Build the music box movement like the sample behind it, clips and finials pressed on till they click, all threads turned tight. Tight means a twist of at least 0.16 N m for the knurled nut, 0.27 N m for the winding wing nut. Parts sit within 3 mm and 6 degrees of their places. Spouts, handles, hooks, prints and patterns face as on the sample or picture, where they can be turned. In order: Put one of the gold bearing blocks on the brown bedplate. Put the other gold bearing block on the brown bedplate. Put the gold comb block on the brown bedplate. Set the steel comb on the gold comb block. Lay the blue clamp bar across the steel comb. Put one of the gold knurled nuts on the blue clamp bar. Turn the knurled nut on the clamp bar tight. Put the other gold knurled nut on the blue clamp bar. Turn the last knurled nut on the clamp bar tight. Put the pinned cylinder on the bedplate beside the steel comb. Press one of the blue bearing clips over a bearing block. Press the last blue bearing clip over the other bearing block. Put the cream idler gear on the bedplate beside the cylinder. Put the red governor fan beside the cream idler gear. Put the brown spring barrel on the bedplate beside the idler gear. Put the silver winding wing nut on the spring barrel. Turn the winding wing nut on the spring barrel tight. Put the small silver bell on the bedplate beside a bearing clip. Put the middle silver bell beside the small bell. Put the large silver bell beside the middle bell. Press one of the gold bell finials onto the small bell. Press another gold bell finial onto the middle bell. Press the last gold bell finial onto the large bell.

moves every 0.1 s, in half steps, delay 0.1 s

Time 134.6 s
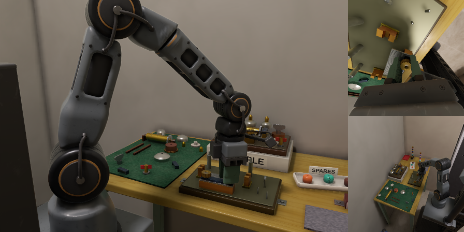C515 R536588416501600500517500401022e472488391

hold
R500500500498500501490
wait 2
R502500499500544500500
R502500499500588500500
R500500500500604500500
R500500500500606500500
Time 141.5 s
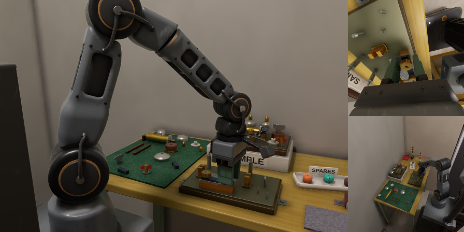C515 R536587416501600500463500407032e472488391

R500500500500402500500
R500500500500438500500
hold
hold
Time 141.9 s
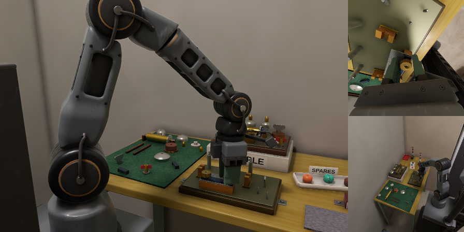C515 R536588416501600500518500402023e472488391

hold
hold
hold
R499500498500544500490
R499500498500588500500
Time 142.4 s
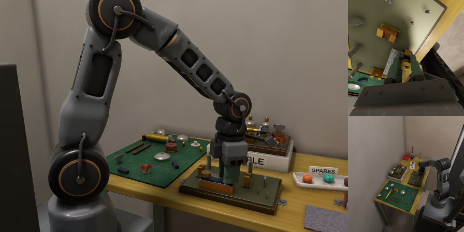C515 R536588416501600500506500400023e472488391

R500500500500604500500
R500500500500604500500
R500500500500604500500
R500500500502606499500
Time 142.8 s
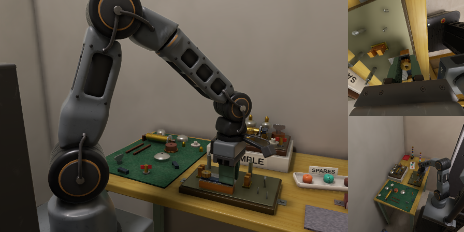C515 R536588415501600500434500425022e472488391

R501500502502606499500
R501500502502606499500
R501500502502604499500
R501500502502606499500
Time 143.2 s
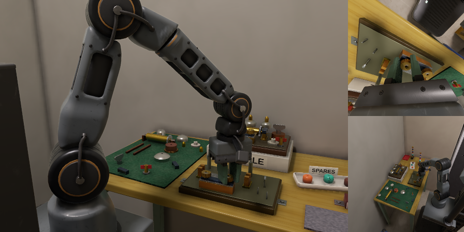C515 R535588415500600500400500493022e472488391

R504500502501606497500
R504500502499606498500
R504500502501606497500
R504500502501604497500
